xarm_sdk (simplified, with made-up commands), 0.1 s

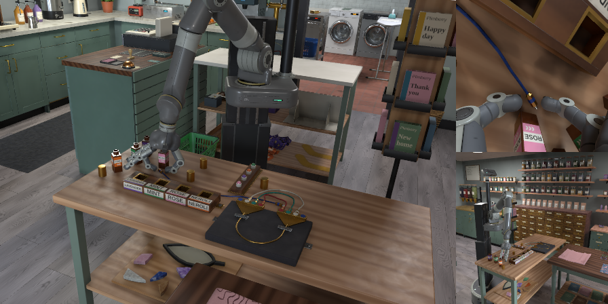R 308 -361 9, 0 -16 -99, 1 -99 16, 28, tips 0 -27 158, 30 124 157, 0 24 160, -30 125 157. Base. Camera 1697 -200 746, -90 6 -42, 5 100 5
arm.set_servo_cartesian([307.7, -361.3, 8.8, 170.9, 0.0, 0.8])
arm.set_gripper_position(158)
arm.move_thumb(0.0, -27.3, 158.1)
arm.move_index(30.3, 124.1, 157.1)
arm.move_middle(0.0, 24.3, 160.1)
arm.move_ring(-30.3, 124.6, 157.1)
base.move(0.0, 0.0, 0.0)

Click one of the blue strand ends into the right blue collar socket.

arm.set_servo_cartesian([307.7, -361.3, 5.9, 170.9, -0.1, 0.8])
arm.move_thumb(0.0, -27.1, 158.4)
arm.move_index(30.3, 124.0, 157.1)
arm.move_middle(0.0, 24.2, 160.0)
arm.move_ring(-30.3, 123.8, 157.4)
